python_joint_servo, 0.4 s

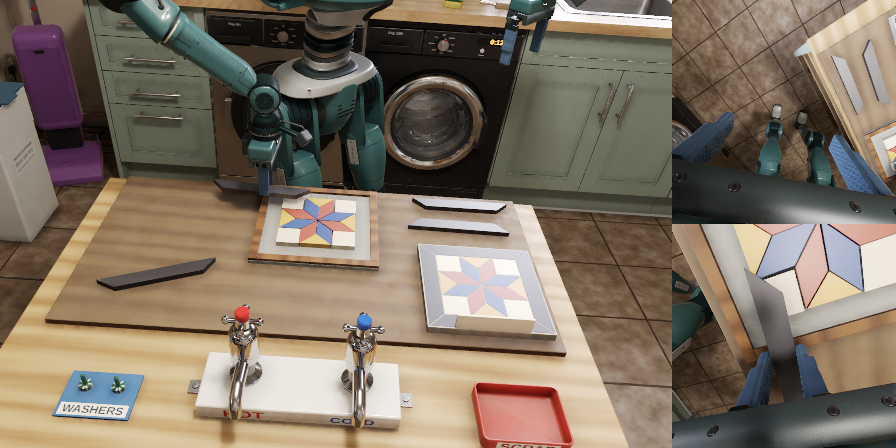R joints 55 97 -110 135 -133 52 14, 180 -366 863, 0 0 -100, 64 -77 0, 28. L joints 98 42 -89 111 98 -94 69, 416 148 1110, 0 0 -100, 0 -100 0, 110. Torso joints 488. Base. Camera 981 -984 1546, -54 57 -61, 69 72 5
right.servo_j([0.957, 1.687, -1.912, 2.364, -2.319, 0.907, 0.238])
right.gripper.move(0.028)
left.servo_j([1.704, 0.732, -1.551, 1.936, 1.702, -1.637, 1.210])
left.gripper.move(0.110)
torso.move(0.488)
base.move(0.000, 0.000, 0.000)

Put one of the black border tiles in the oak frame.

right.servo_j([1.037, 1.349, -1.866, 2.341, -2.284, 1.106, 0.437])
right.gripper.move(0.024)
left.servo_j([1.702, 0.733, -1.553, 1.938, 1.700, -1.634, 1.210])
torso.move(0.489)
